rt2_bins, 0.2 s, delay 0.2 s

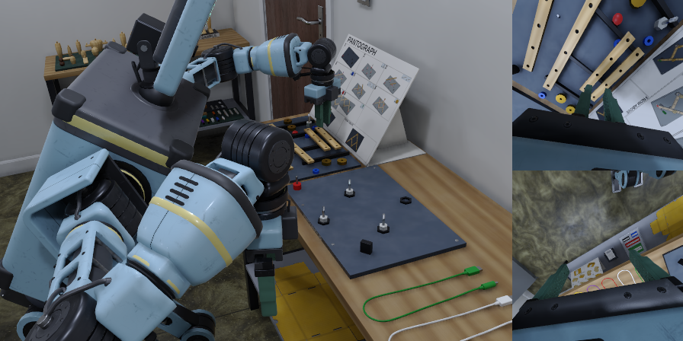R 349 -384 231, 0 -1 -100, 0 100 -1, 110. L 496 489 88, 0 0 -100, 69 72 0, 22. Base. Camera 386 -996 744, -6 88 -48, 100 3 -8

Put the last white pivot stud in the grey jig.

0 128 128 128 128 128 128 0 122 151 128 129 128 100 204 128 128 128
